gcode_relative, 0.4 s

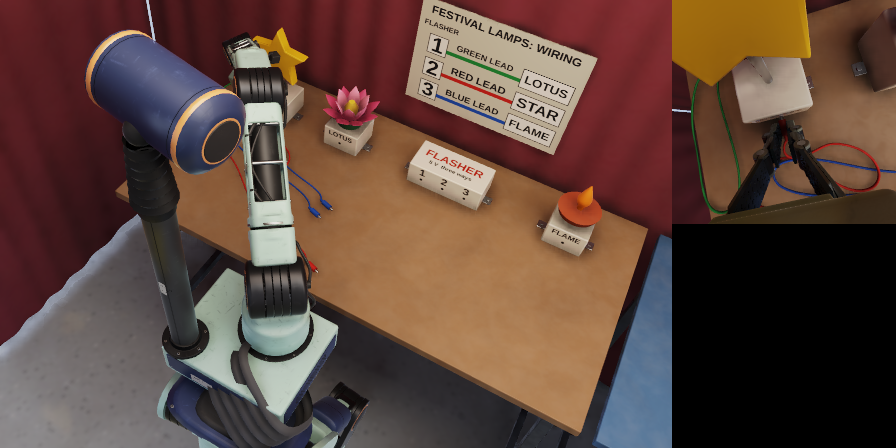R 604 402 44, 34 0 -94, 0 -100 0, 11. Base. Camera -525 -355 1273, 57 26 -78, 49 -87 7

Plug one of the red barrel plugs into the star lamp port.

G91 G1 X10.1 Y0.6 Z0.2 A0.0 B0.0 C0.0 S0.0
